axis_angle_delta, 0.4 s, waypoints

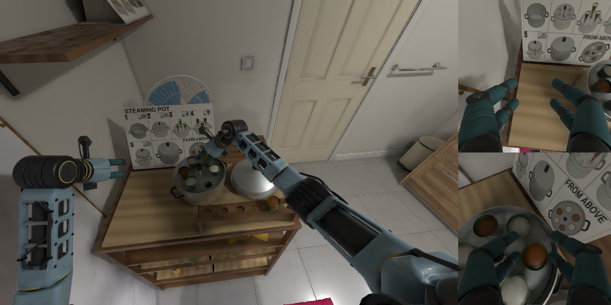R 657 -5 147, 34 51 -79, 83 -56 0, 48, tips 19 -32 131, 19 32 131, -19 31 130, -19 -32 130. L 558 292 234, 67 1 -74, 1 -100 0, 51, tips 18 34 131, 19 -34 131, -19 -34 131, -19 34 131. Base. Camera 136 -14 652, 71 -13 -69, -18 -98 0

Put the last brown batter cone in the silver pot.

right position: -3.7 -3.4 5.0; gripper: 4.9; thumb: 0.0 0.0 0.0; index: 0.0 0.1 0.0; middle: 0.0 0.0 0.0; ring: 0.0 0.0 0.0
left position: 0.0 0.0 0.0; rotation: 0.30 0.02 -0.95 0.4; gripper: 5.2; thumb: 0.0 0.1 0.0; index: 0.0 0.0 0.0; middle: 0.0 0.0 0.0; ring: 0.0 0.0 0.0
base: 0.0 0.0 0.0
